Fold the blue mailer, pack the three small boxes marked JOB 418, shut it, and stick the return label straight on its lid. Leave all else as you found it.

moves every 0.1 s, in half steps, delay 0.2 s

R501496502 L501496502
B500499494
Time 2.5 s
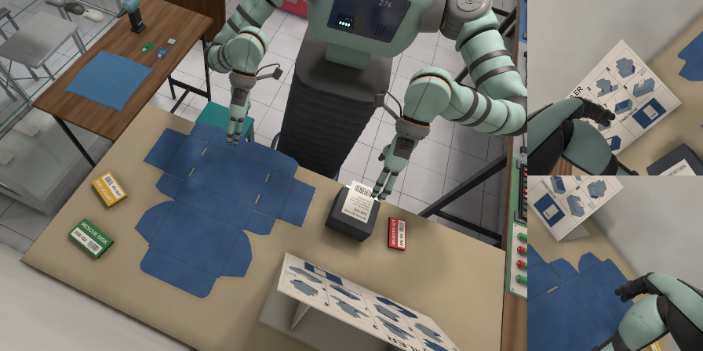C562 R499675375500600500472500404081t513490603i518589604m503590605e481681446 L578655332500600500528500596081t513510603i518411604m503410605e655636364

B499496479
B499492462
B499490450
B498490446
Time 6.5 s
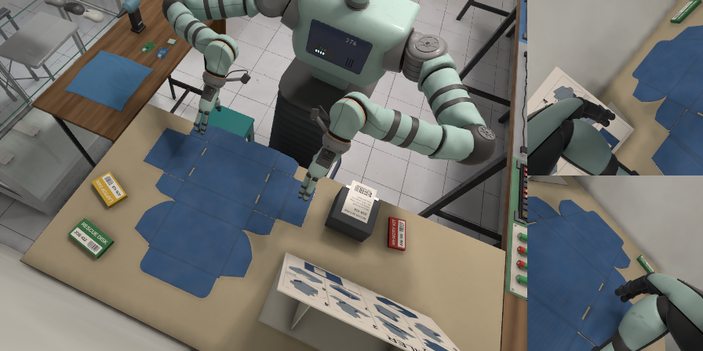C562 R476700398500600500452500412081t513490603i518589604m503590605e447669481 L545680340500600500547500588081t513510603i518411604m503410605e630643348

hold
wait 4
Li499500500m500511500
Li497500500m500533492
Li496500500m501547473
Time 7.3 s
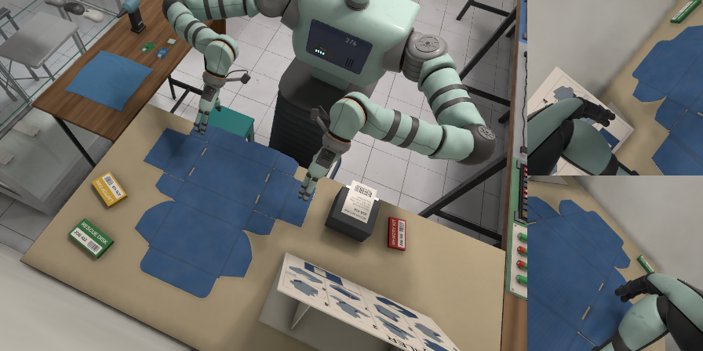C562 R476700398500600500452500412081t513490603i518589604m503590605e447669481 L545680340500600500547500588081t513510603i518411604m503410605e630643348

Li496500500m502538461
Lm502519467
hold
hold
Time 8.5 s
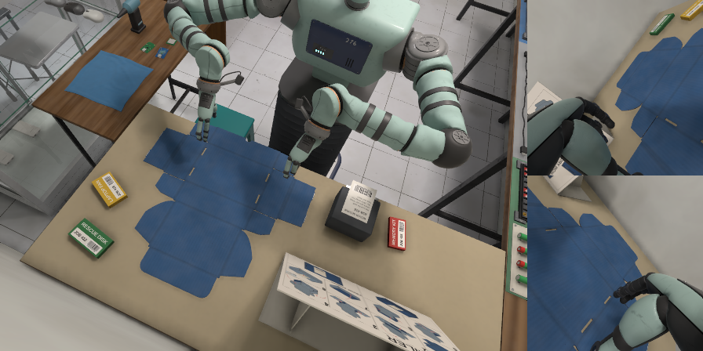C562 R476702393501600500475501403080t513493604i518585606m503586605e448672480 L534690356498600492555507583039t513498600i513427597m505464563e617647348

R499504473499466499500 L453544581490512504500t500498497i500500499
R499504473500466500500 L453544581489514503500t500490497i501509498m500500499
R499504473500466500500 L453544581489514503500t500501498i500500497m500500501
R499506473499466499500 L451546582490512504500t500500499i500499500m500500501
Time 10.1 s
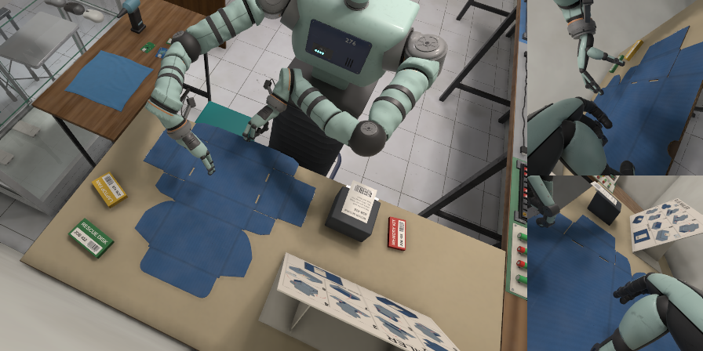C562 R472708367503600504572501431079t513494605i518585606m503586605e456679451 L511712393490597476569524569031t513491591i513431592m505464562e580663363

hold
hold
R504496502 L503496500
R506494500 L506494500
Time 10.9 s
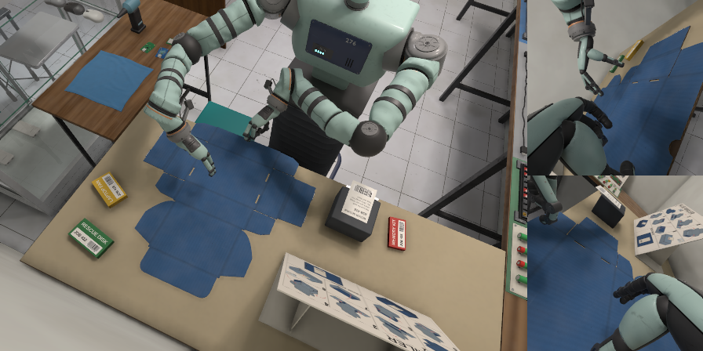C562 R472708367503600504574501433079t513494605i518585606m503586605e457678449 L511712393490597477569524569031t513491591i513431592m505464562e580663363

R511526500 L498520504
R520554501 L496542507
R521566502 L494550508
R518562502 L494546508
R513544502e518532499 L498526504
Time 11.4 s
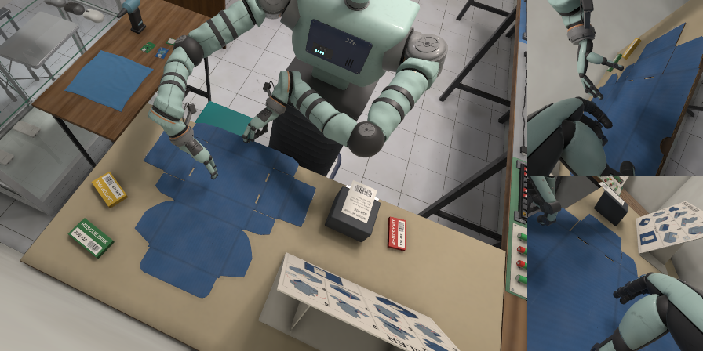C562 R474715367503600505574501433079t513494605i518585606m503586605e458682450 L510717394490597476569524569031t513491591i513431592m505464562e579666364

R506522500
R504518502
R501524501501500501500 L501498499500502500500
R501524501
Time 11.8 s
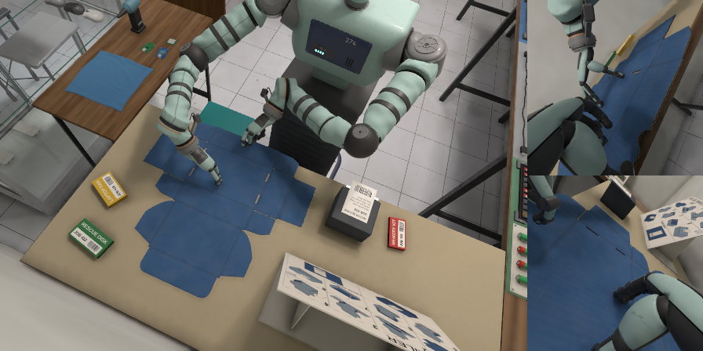C562 R476724366504600503574499433078t513494605i518585606m503584604e461688450 L509723395490597476569524569031t513491591i513431592m505464562e579670366

Rm501502502
Ri500501499
Rm501503503
hold
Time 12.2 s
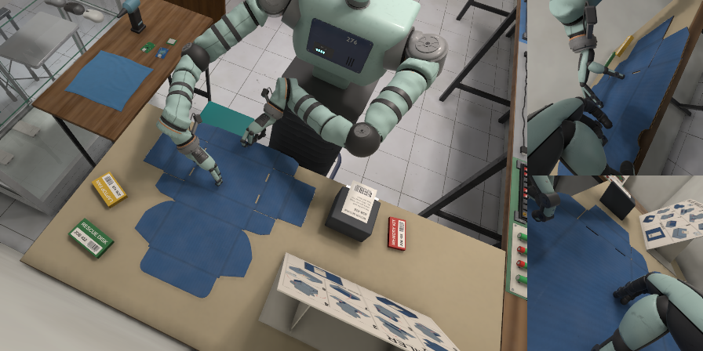C562 R477724366504600501574498433079t512492604i518584606m503584604e462689451 L510723395490597476569524568031t513491591i513431592m505464562e579670366

Ri500503498m501504503
Rt500502501i500503498
Ri500504498 L499498496
Ri500504497m500505502
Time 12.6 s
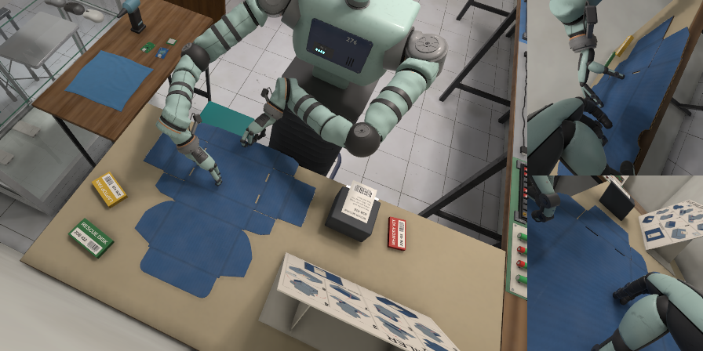C562 R476724366505600501574497433078t513493604i518583606m504584604e462689451 L509723395490597476569524568031t513491591i513431592m505464562e579670366

Ri500503499m500505503
Ri500501500
Rm500506502
R501522501508500503500 L499496499
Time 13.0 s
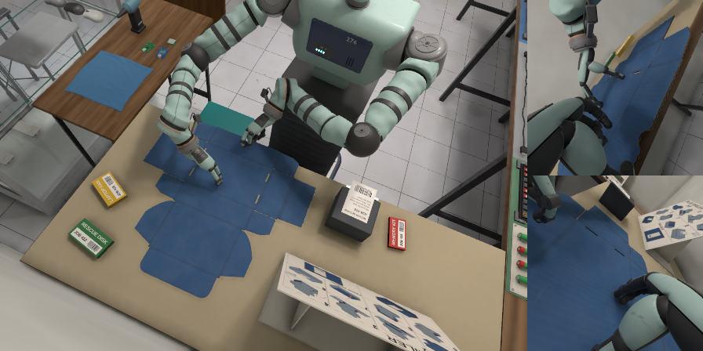C562 R476724366505600500574497433079t513493604i518586605m504584605e461689451 L509723394490597476569524568031t513491591i513431592m505464562e579670366

R500518503508502503500t500502500i500499500 L499492499
R496516507507504504500m500506501 L499490499500504500500
R490516512507508504500m500506501 L497494500500508500500
R484516518508510503500 L496496501500510500500
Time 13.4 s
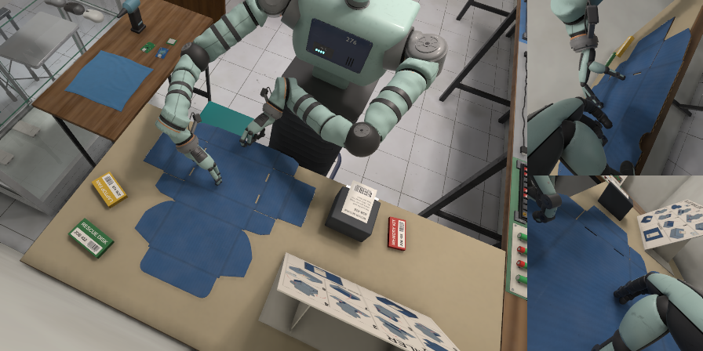C562 R476724367505600501573497432078t512494604i518585605m504585606e461689451 L509723394490597476570524568031t513491591i513431592m505464562e579670366

R481516521507510502500t502497500m498501501 L494498503500512500500
R481516521504512502500t502496500m497496501 L493498504500512500500
R478516521501512501500t503494499 L491498503500512500500
R480514519501510501500t503494499m497490502 L494498503500508500500
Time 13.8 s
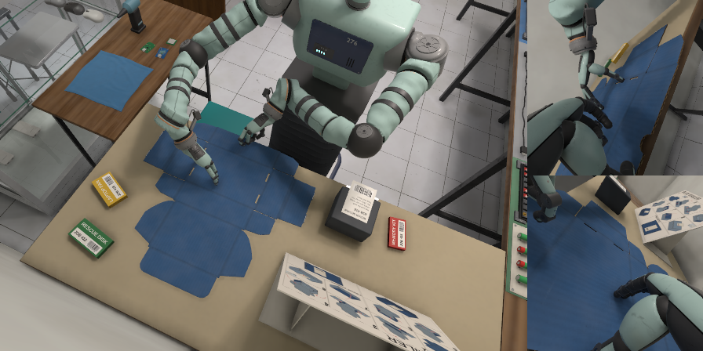C562 R474724369504600503568499427080t511498605i518585605m505596605e459689455 L508722395488597477575524562031t513491591i513431592m505464562e579668365

R488514514503506500500t503494499m498487502
Rt503494499m498485502 L499498501
Rm498482502
Rt501499499m499487501
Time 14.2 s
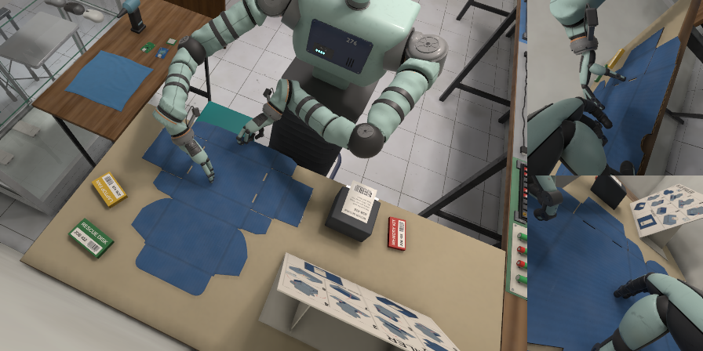C562 R471724372504600502564499423081t512494605i518585605m504596604e458689459 L507722395487597478578524558031t513491591i513431592m505464562e580668365

Rt500505501i500497501m500492502
Rt500510502i500494501m500492502
L498500504
Rt500507502i500497501m500492502
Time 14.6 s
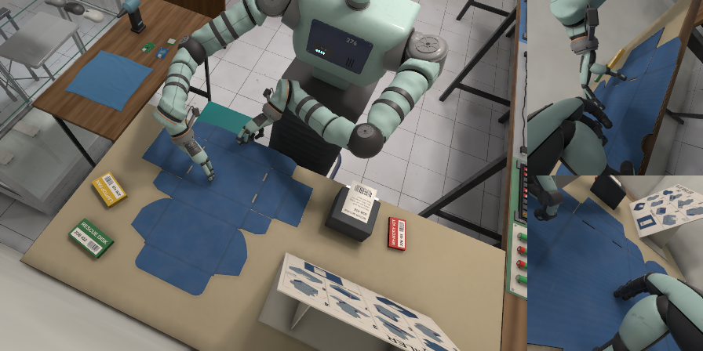C562 R471724372504600502564499423081t513493604i518585605m503594604e458689459 L507722395487597478578524558031t513491591i513431592m505464562e580668365

Rt500505502
Rt500504501i500499501m500493502
Rt500507501i500497500m500491502
Rt501512502i500494501m500490502
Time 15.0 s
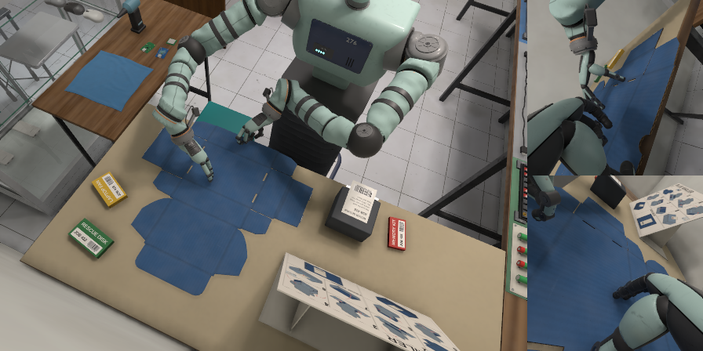C562 R471724372504600502564499423081t512495605i518583606m503594604e458689459 L506722396487597478578524558031t513491591i513431592m505464562e579668365

Rt501516502i500491501m500488502 L503506500500494500500
Rt501515502i500492501m500489502 L506516500500488500500
Rt501512502i500494501 L506520497500486500500
Rt500509502i500496501m500493502 L504518496500486500500e496514510
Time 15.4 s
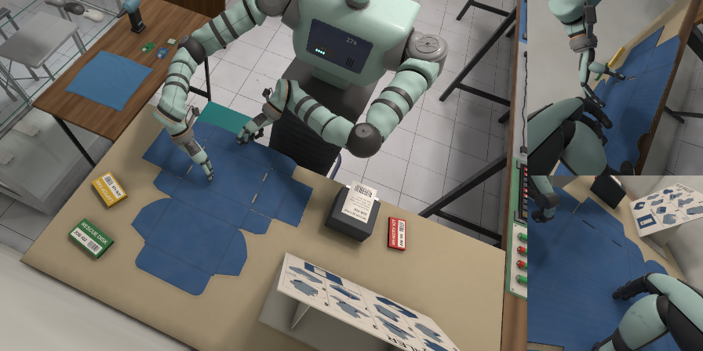C562 R471724372504600502564499423077t512497605i518581606m503592604e458689459 L507724396488597477576524561031t513491591i513431592m505464562e579669365

Rt500506501i500498500 L500510492e496504504
Rt500505501i500499501m500494502 L496502484e501496499
Rt500506501 L496496487499500501500
Ri500498500 L499492493494500503500
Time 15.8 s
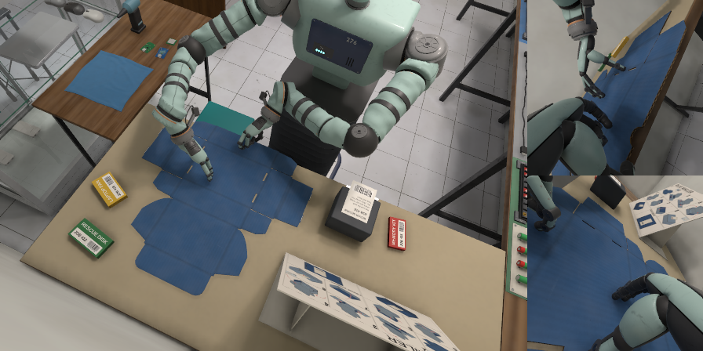C562 R471724372504600502564499423075t512498606i518580606m503591604e458689459 L507727394489597477571524566031t513491591i513431592m505464562e578672367

Rt500510501i500495500m500492501 L500488497490500504500
Rt501515502i500493501m501490502 L499484499484500507500t498498500
Ri500494501 L499480499479500509500t498498499
L500478500473500512500
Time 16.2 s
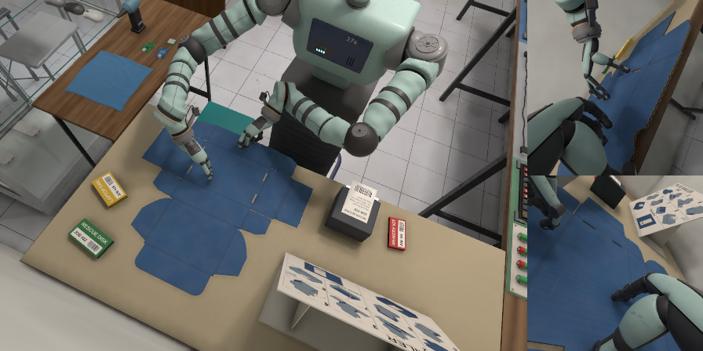C562 R471724372504600502564499423074t512498605i518578607m503591604e458689459 L507725393487595471570529565033t514492592i513431592m505464562e578671367

L500476497473500512500t497497499e488504511
L499476496474500511500
L499474496477500511500t497497499
L497476494481500509500e501514504
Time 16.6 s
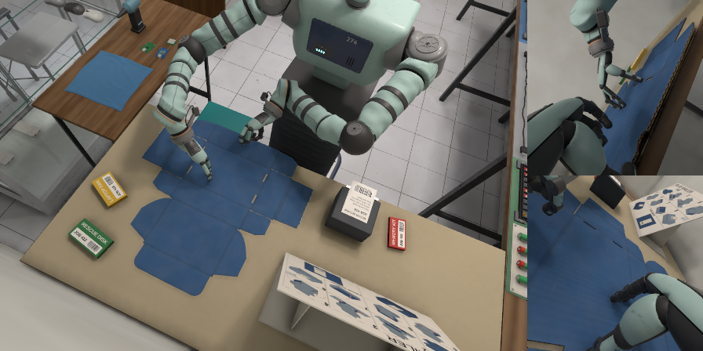C562 R471724372504600502564499423070t512501606i518576608m503590605e458689459 L507721393479587454567546558033t513492592i513431592m505464562e576673369

L495474489487500504500e506512500
L493474484491500503500t499496498e506502494
L491474481
L489474477
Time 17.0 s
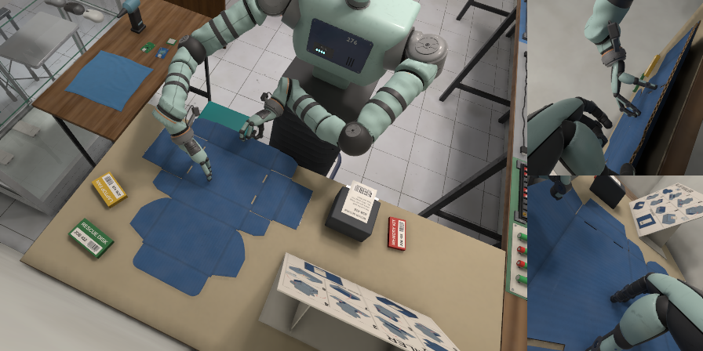C562 R471724372504600502564499423069t513501606i517576608m503590605e458689459 L506716392476580445565556552033t512492592i513431592m505464562e576676370

L488476473
L485480467501500499500
L486488450510500496500
L486496436520500492500t500499500e519442468
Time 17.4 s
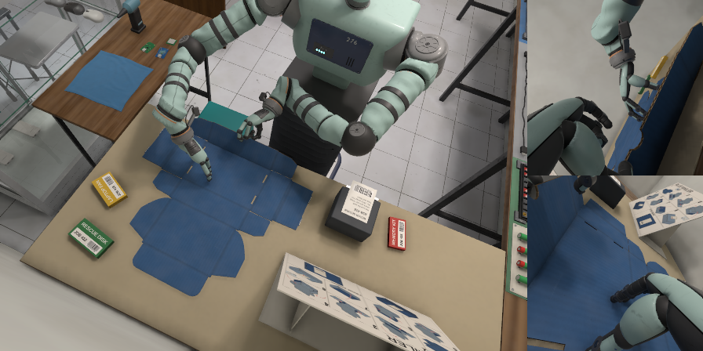C562 R471724372504600502563499423068t513501606i517576608m503590605e458689459 L504711387475579444564557552030t512490590i513431592m505464562e577672368

L486504430527500488500t500500499e523444469
L485512432530500488500t499500500e528460474
L486524436529500489500t499501500e525480479
L486534442524502491500e519496488
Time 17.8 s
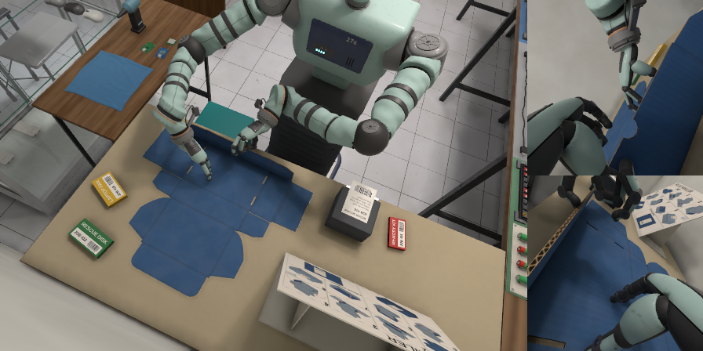C562 R471724372504600502563499423067t513502607i517575608m503589605e458689459 L501711375482589458568543560030t514489591i513431592m505464562e580662363

L486544450519502493500t498501500e510510496
L487548463514500495500e501518501
L494542476
Rt502507501m501495501 L498530483500500500500
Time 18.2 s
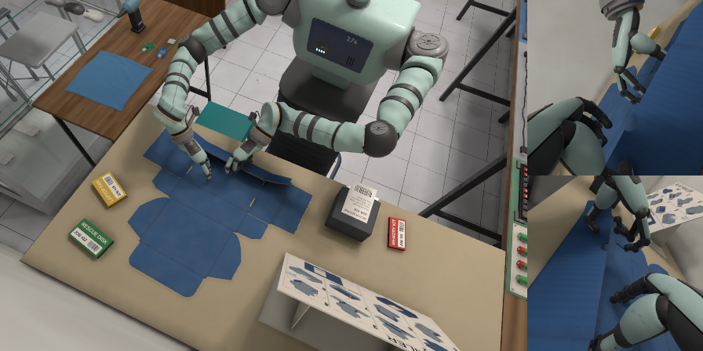C562 R471724372503600502563499423064t512504607i517574608m503588605e458688459 L498718365488596473570528566030t512490590i513431592m505464562e584660360

Ri500501499 L502508493489502505500t501503501
Rt504504500 L507486507480502511500t502504501
Ri500502499m500498500 L513470537484500509500t501504501
Rt501504500i500504499 L518464566e488494508
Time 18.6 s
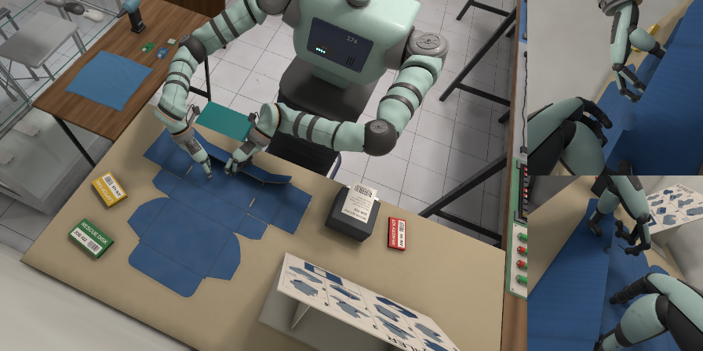C562 R471724372504600502564499423061t511505607i518572608m505585605e458689459 L498718366488595471570529565030t512489591i513431592m505464562e584660360

Rt501502501i500506499m498501501 L519482581e478502515
Rt501500500i500508498 L516504581e475518521
Rt501497499i500509498m498502500 L510510548t500499500
L504502516
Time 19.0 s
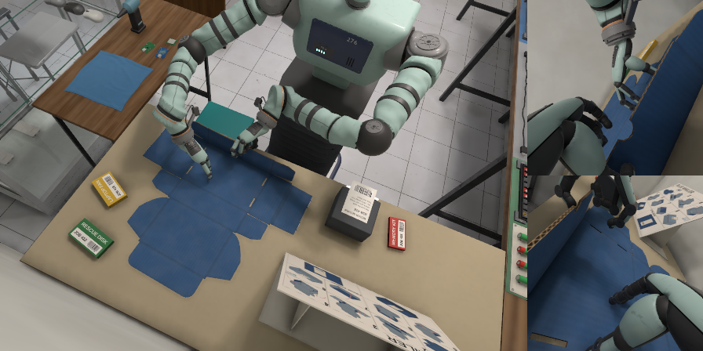C562 R471724372504600503564500423062t512503607i518572608m505584605e458688458 L502713380484593466569535564033t513493591i513431592m505464562e581661362

hold
Rt500496500i500508499 Lt500499500
Rt500495500
Ri500508498
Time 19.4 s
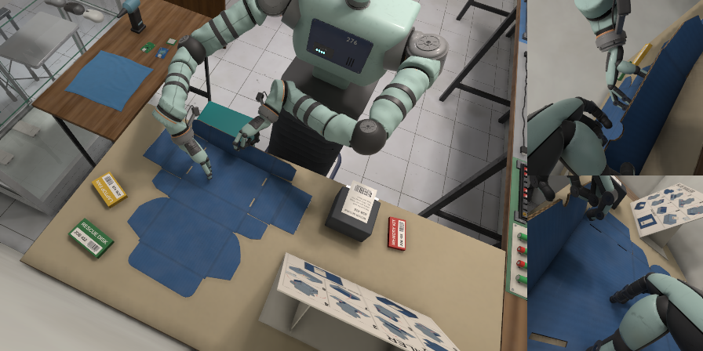C562 R471724372504600503564500423065t512502606i518574608m505585605e458688458 L503714384484593466569535564032t512492591i513431592m505464562e579663364

Rt501495499 L500500497
Ri500504499
Rm499502501
Rt501496499
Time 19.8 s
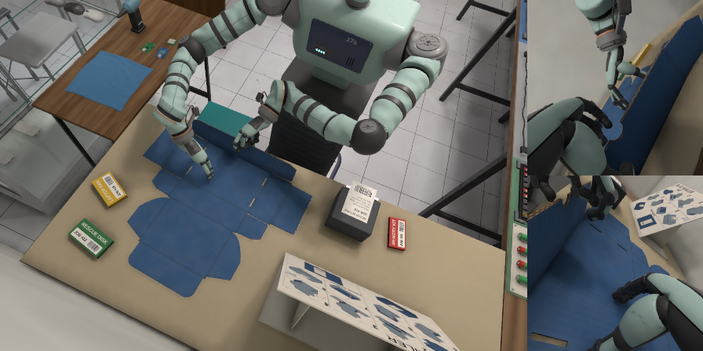C562 R471724372504600502564499423071t512499606i518582606m504585604e458689459 L503714384484593466569535563031t512491591i513431592m505464562e579663364

Ri500501500
Rt501496499
Le504514499
Le514538500
Rt501496499 Le518556505
Le517552506
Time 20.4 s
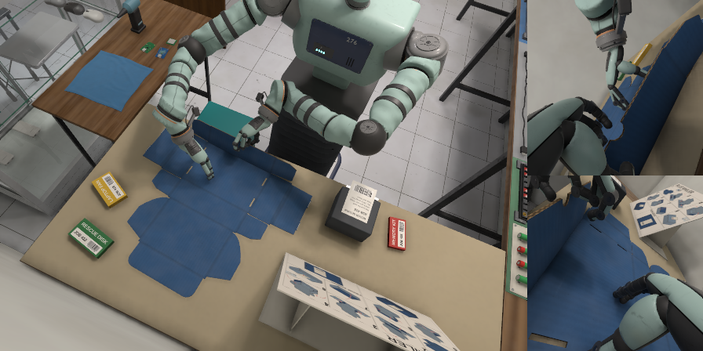C562 R471724372504600502564499423073t512499606i518584606m504585604e458689459 L503714384485593466569535563031t512491591i513431592m505464562e580664364

hold
hold
hold
L527502482510512499500
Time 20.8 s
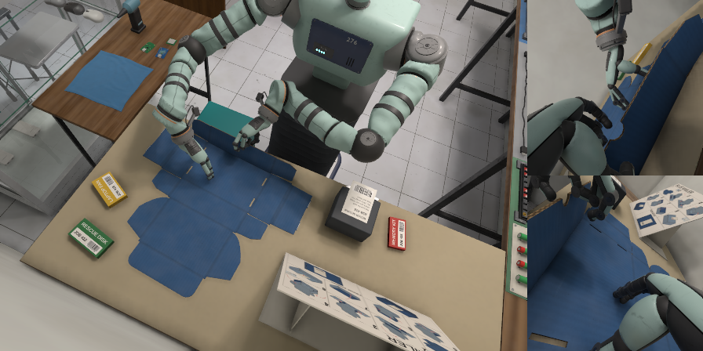C562 R471724372504600502564499423074t512498605i518584606m504585604e458689459 L503714384485593466569535564031t512491591i513431592m505464562e583674365

L556504466518524496500
L569504459521528496500
L570504461523528498500
L569504462524528496500
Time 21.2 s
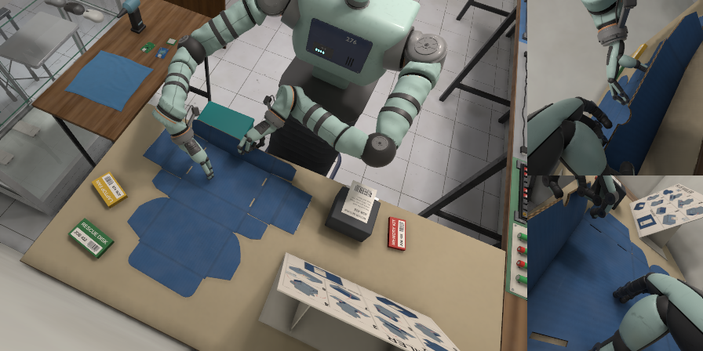C562 R471724372504600502564499423074t512498605i518584606m505585604e458689459 L509715380483595474575530559031t512491591i513431592m505464562e592671358

L566504462523528495500e608458472
L563512462520530495500e599460483
Ri500501500 L556516463517530495500e585464491
L524502455510524496500e543462495
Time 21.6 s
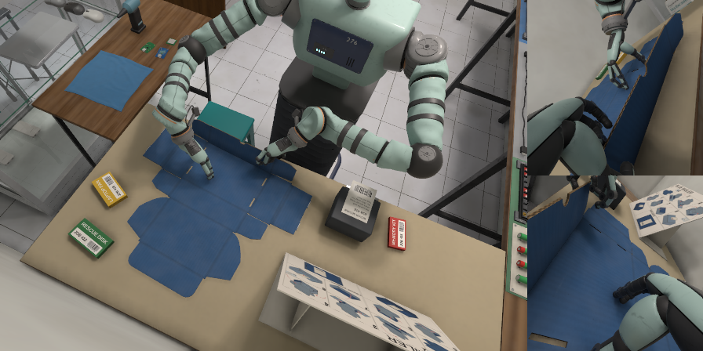C562 R471724372504600502564499423074t512497605i518584606m505585604e458689459 L524717373482598493587519546031t512491591i513431592m505464562e616664349

L489486447504516499500e504458496
L464480451500514500500e477458497
L452482461500518500500e458462499
L444482479500522500500
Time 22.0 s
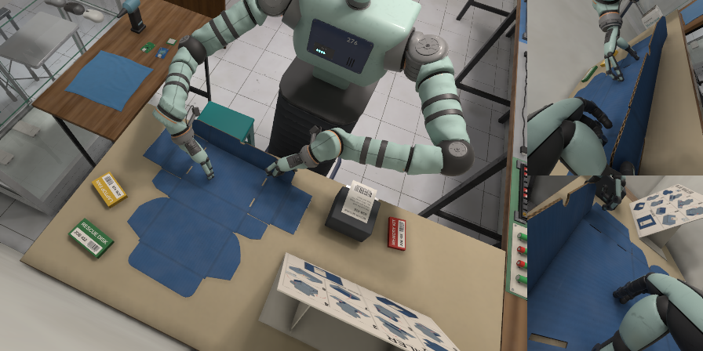C562 R471724372504600502564499423075t512497605i518584606m504584604e458689459 L530717363484599504594514530031t513491591i513431592m505464562e626656348

L439484497500524500500
L442488517500528500500
L447492534500530500500
L459498547499528499500t500499499
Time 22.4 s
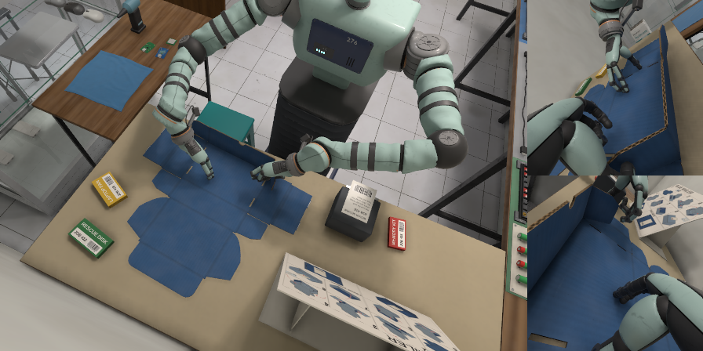C562 R471724372504600502564499423075t512497605i518584606m504584604e458689459 L518714358485599507598514515032t513491592i513431592m505464562e615648348

L469504554499528496500
L482508556500526494500
L490512553500524494500
L497516549499520496500
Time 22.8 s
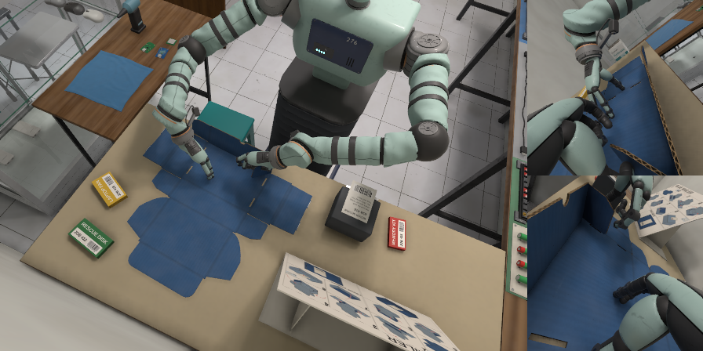C562 R471724372504600502564499423075t512497605i518584606m504584604e458689459 L509714368488599510599512493031t512491591i513431592m505464562e603646351

L502516542500516497500
L502510526500510497500t501501500
L501500501500502500500
L499486467500486503500
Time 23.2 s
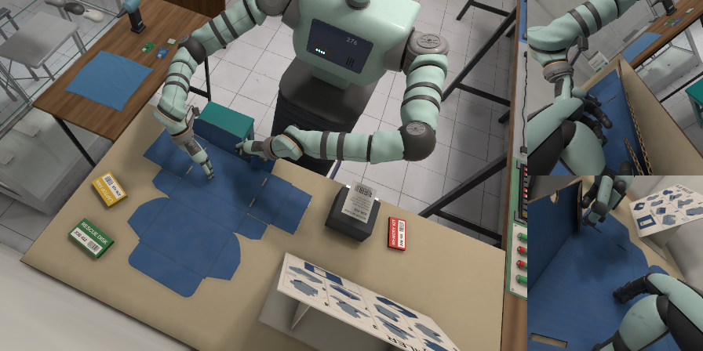C562 R471724372504600502564499423075t512497605i518584606m504585604e458689459 L508717379493599511597509478031t512490591i513431592m505464562e599649352

L500476439501474504500
L509476431501472507500
L523480431500476508500e540480490
L543474440500490508500
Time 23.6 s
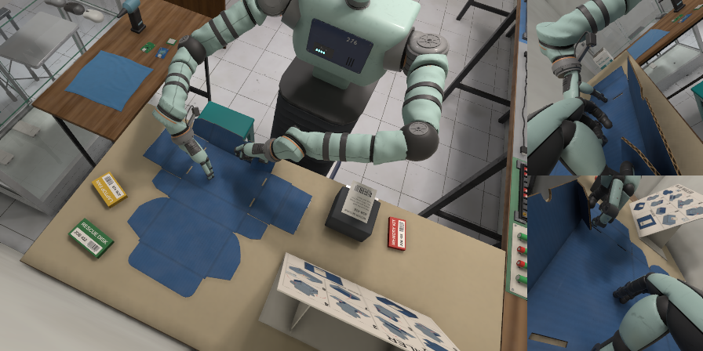C562 R471724372504600502564499423075t512497605i518584606m504585604e458689459 L508715373491599510598510486031t513491591i513431592m505464562e601647351

L555468451501504507500
L539478471501506504500
hold
hold
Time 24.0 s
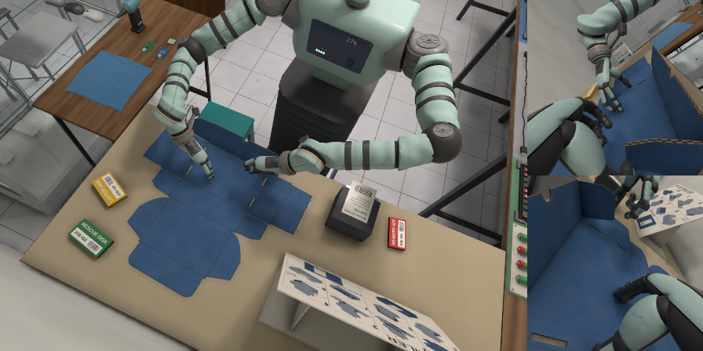C562 R471724372504600502564499423075t512497605i518584606m504585604e458689459 L516709359484598510598517494031t513491591i513431592m505464562e614644348

hold
hold
hold
L501502458496494507500
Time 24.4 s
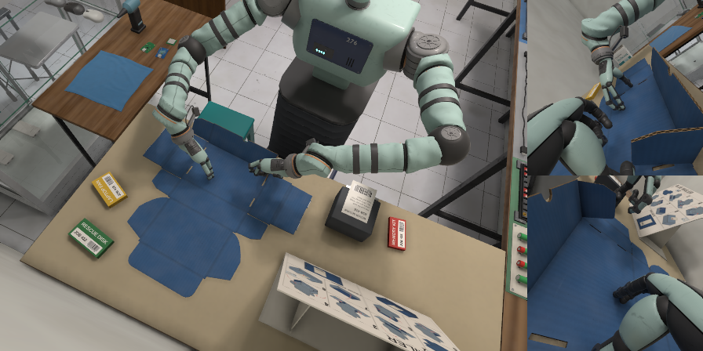C562 R471724372504600502564499423075t512497605i518584606m504585604e458689459 L518708358483598510598517493031t513491591i513431592m505464562e616645348

L504504414490488515500
L506506398488486517500
L501510400488486517500
L494530406
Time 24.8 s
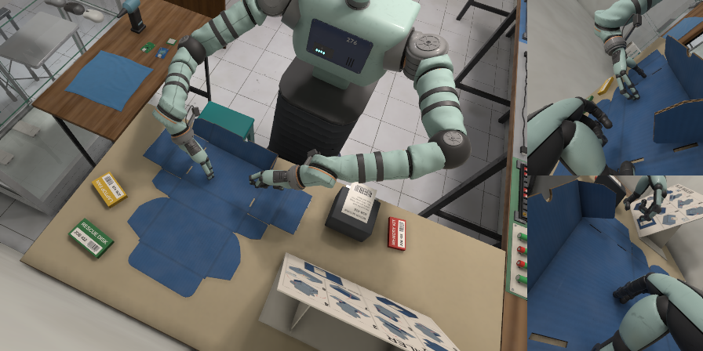C562 R471724372504600502564499423075t512497605i518584606m504585604e458689459 L518709346476597504597524498031t513491591i513431592m505464562e619649348

L489552416496496504500
L488560429
L486556444
L489546469
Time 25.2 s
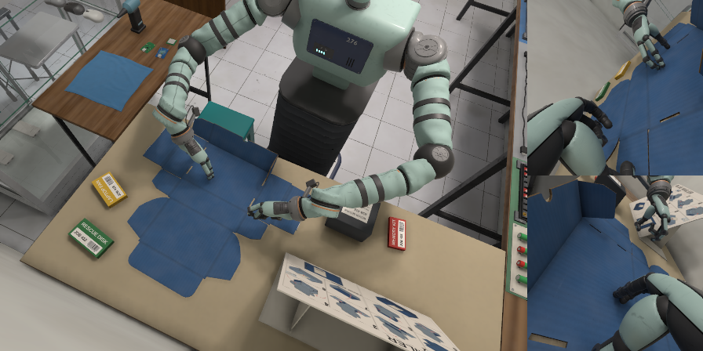C562 R471724372504600502564499423075t512497605i518584606m504584604e458689459 L516717326470595499595530502031t513491591i513431592m505464562e619663349

L492534491500500500500
L487518504
L483508508
R494516508 L481508509
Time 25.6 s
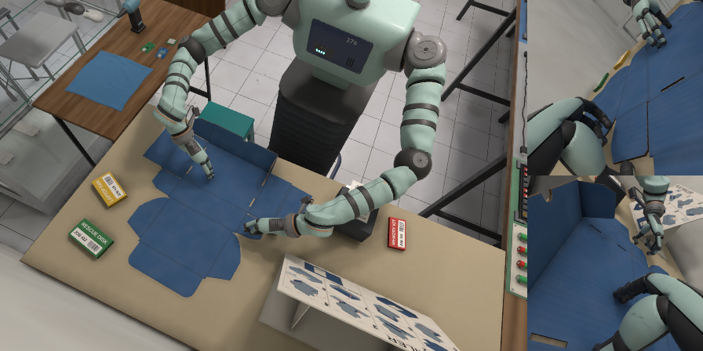C562 R471724372504600502564499423075t512497605i518584606m504585604e458689459 L514725320470595499595530502031t513491591i513431592m505464562e612674352

R491516514503504500500 L481508512500502500500
R490516518 L480508516500504500500
R490516521506504500500 L478508518501504501500
R490516521 L480508516500504503500e486504505
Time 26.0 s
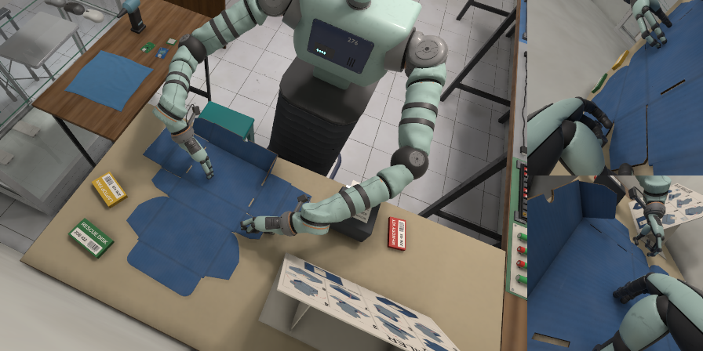C562 R470724373504600501563499422076t511497605i518584606m503586604e458689460 L512726321471596499596529501032t510492591i513431592m505464562e609674353

R491514520503502500500 L481508518500504503500t505499501e486504505
R491514520503504500500 L480508519501504501500e486508505
R491514520 L481508518t506499501e487512507
L485508514t507499501
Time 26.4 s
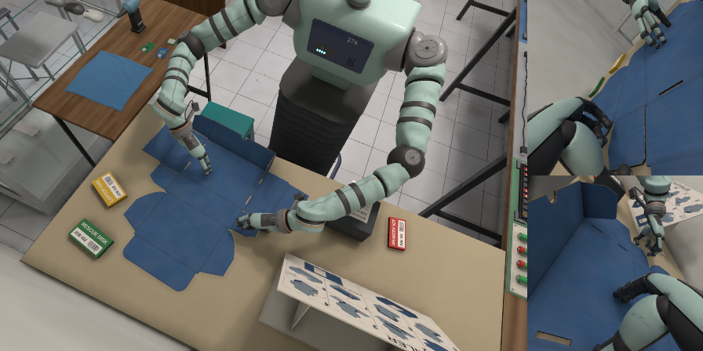C562 R469724377504600502561499421077t512497605i518584606m503588604e457689464 L509726324471596499596529498031t509491591i513431592m505464562e607673353

hold
hold
R497514506 Lt507500500
Lt508500500e493492498
Le490476495
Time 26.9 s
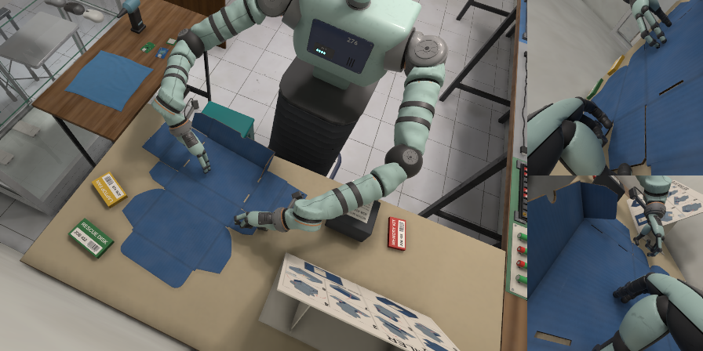C562 R468724378504600502560499420077t512496605i518584606m503588604e456689466 L508726324471596500596529497031t510491591i513431592m505464562e605673354

L493508510t509499500e487472495
Le486474497
Le486478500
Lt509500500e484482501
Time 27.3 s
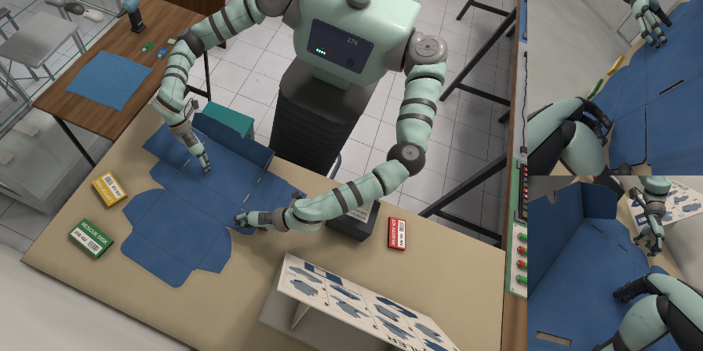C562 R468724378504600502560499420078t512496605i518584606m503588604e456689467 L508726324471596500596529497031t510491591i513431592m505464562e604668352

hold
L493508510501500501500t509500500
hold
hold
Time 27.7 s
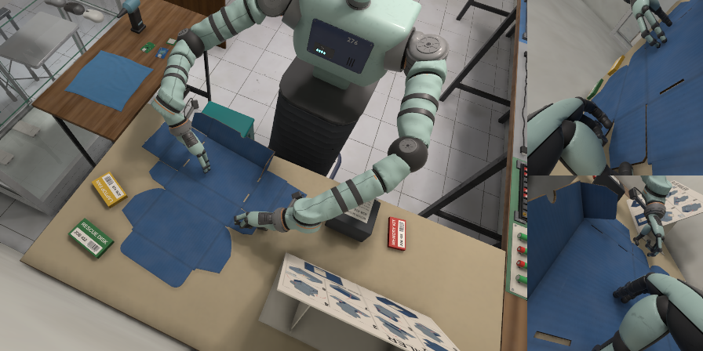C562 R468724379504600501560499420078t512495605i518584606m503587604e456689467 L508726324471596500596529497031t511491591i513431592m505464562e602662352

L491508505
L493506501
L493504501501500504500t508500500
L494500506503502506500
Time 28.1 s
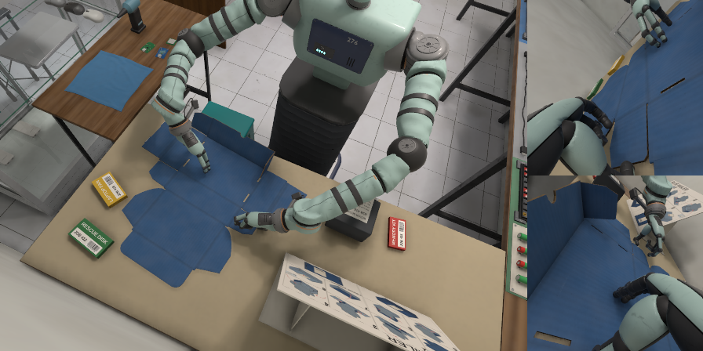C562 R468724379504600501560499420078t512495605i518584606m503587604e456689467 L508725324471596500596529497031t514491591i513431592m505464562e602662352

L494494508501500507500
L494488508501500507500t504500499e511516500
L493484510503502511500e517528500
L494482508504502518500t503498499e521538502
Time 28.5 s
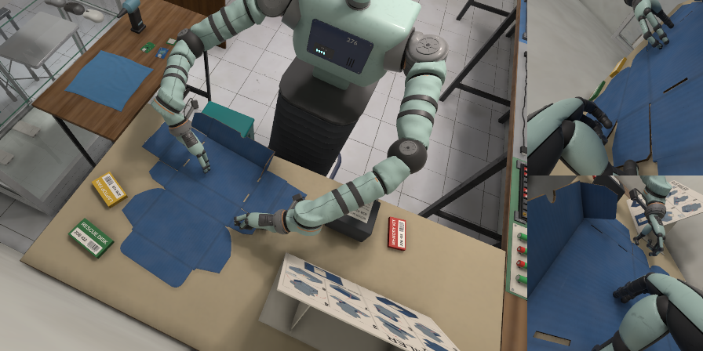C562 R468724378504600501560499420078t512495605i518584606m503587604e456689467 L507725323468595500595532496033t517492592i513431592m505464562e603664352

L494482508504502521500t502498499e520544506
L494482508502504520500t501497499e517546512
L496484510502504520500t500497499e512548513
L496484510504504521500t500497499e508548514
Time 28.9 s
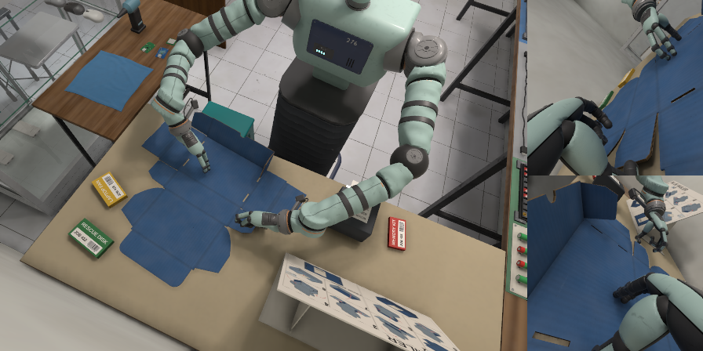C562 R468724379504600501560498420078t512494604i518584606m503587604e456689467 L507721324456590503590544494033t516492591i513431592m505464562e607670352

R500514503 L494484508502504523500t500498499e504546516
L491484508501504521500t500498499e498546518
L488480511502506523500e492544521
L485476514502506523500t499499500e487538521
